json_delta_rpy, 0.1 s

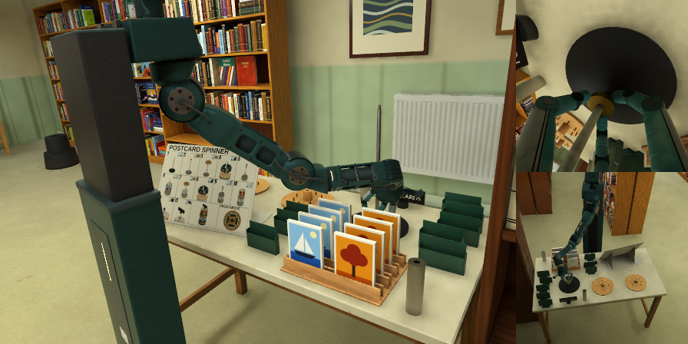R 630 -185 773, 17 42 -89, -97 -8 -22, 40, tips 0 -29 152, 23 13 152, -25 14 152. Base. Camera -364 -830 1333, 59 74 -32, 77 -64 -8

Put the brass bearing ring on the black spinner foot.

{"arm": {"grip": 0.28, "thumb": {"thumb_x": 0.0, "thumb_y": -1.6, "thumb_z": 0.5}, "middle": {"middle_x": -0.8, "middle_y": 1.5, "middle_z": 0.2}}}
